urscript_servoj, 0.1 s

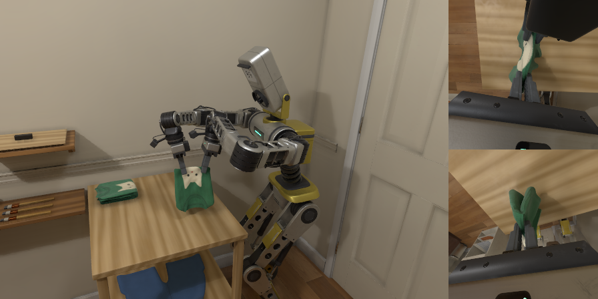R joints 97 -10 -79 48 103 -102 63, 460 102 978, -20 12 -97, -5 -99 -11, 8. L joints 102 34 -82 122 89 -102 84, 380 105 978, 29 9 -95, -5 -99 -11, 7. Torso joints 327. Base. Camera 600 1175 1488, -25 -90 -36, -96 26 2
servoj([1.7007, -0.1697, -1.3818, 0.8372, 1.7983, -1.7774, 1.1079]) # right
rq_move(236) # right
servoj([1.7827, 0.5894, -1.4350, 2.1319, 1.5611, -1.7749, 1.4599]) # left
rq_move(239) # left
set_torso([0.327])
set_base([0.000, 0.000, 0.0000])

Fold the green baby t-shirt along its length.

servoj([1.6961, -0.1311, -1.3664, 0.8612, 1.7944, -1.7292, 1.1717]) # right
servoj([1.8463, 0.5943, -1.5008, 2.1007, 1.5609, -1.7392, 1.3384]) # left
rq_move(246) # left
set_torso([0.326])
set_base([0.000, 0.000, 0.0001])
